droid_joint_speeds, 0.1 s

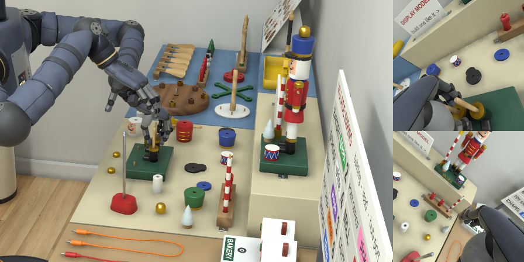R joints 92 61 -62 126 75 -97 60, 466 -234 299, 0 0 -100, 100 0 0, 96, tips 15 -12 123, 21 106 124, 4 106 125, -13 107 122, -28 104 102. L joints 84 22 -97 112 47 -95 108, 503 39 84, 0 0 -100, -96 -29 0, 21, tips 14 -28 124, 22 -63 125, 4 -65 125, -12 -59 122, -27 -60 109. Torso joints 649. Base. Camera 668 -1728 953, -2 90 -42, 100 5 5

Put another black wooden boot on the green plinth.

[-0.01, 0.00, 0.00, -0.01, 0.00, 0.01, -0.01, 0.00, 0.000, 0.000, 0.000, 0.000, 0.000, 0.000, 0.000, 0.000, 0.000, 0.000, 0.000, 0.000, 0.000, 0.000, 0.000, -0.06, -0.03, -0.04, -0.06, -0.07, 0.05, 0.01, 0.93, 0.000, 0.000, 0.000, 0.000, 0.000, 0.000, 0.000, 0.000, 0.000, 0.000, 0.000, 0.000, 0.000, 0.000, 0.000, 0.000, 0.000, 0.000, 0.00]
